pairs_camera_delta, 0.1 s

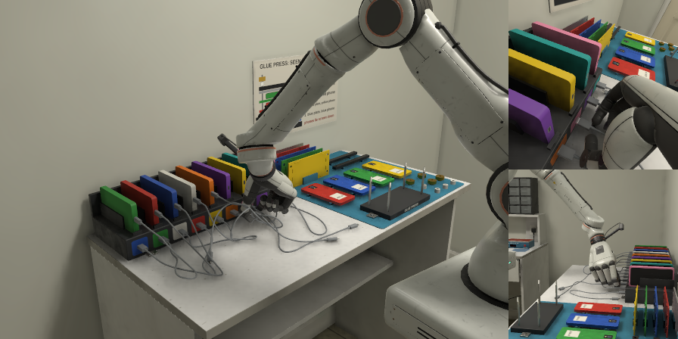R 2 119 1310, -31 80 51, 69 -18 70, 8, tips 24 46 155, 25 88 157, 9 62 105, -14 58 93, -31 56 84. Base. Camera 572, -2 -94 -34

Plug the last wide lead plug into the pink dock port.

position x=+0 y=+0 z=+0 rotation rx=+0.0 ry=+0.1 rz=-0.1 grip=-3 thumb thumb_x=+0 thumb_y=+3 thumb_z=+0 index index_x=+0 index_y=-3 index_z=+0 middle middle_x=+0 middle_y=+0 middle_z=+0 ring ring_x=+0 ring_y=+0 ring_z=+0 little little_x=+1 little_y=-1 little_z=+1 | base forward=+0 left=+0 turn_left=+0.0
